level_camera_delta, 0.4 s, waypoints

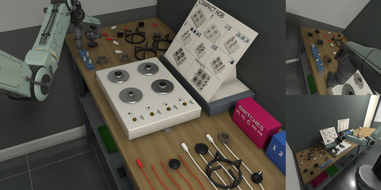R -226 614 1059, -1 100 -2, 46 2 89, 34, tips 21 18 138, 22 90 131, 8 53 90, -13 48 80. Base. Camera 1559, 0 64 77, 100 -1 0

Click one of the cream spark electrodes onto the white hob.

R480567544501512500483t502513491i502489499m500500500r500500500
